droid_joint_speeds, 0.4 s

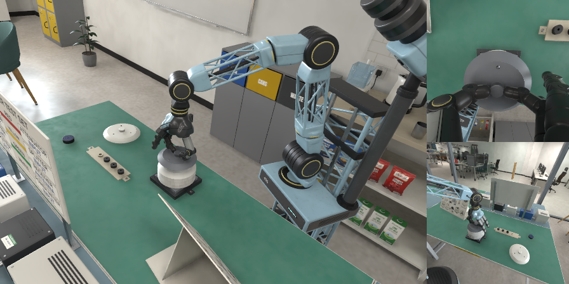R joints 4 8 -8 106 3 66 53, 602 -104 140, 0 2 -100, 41 -91 -2, 22, tips 0 -25 157, 30 99 175, 0 20 159, -30 98 175. Torso joints 291. Base. Camera 904 725 826, -39 -72 -57, -91 40 12

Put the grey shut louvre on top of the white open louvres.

[0.00, 0.01, 0.00, 0.02, 0.00, -0.02, 0.00, 0.95, 0.000, 0.000, 0.000, 0.000, 0.000, 0.000, 0.000, 0.000, 0.000, 0.000, 0.000, 0.000, 0.000, 0.000, 0.000, 0.000]
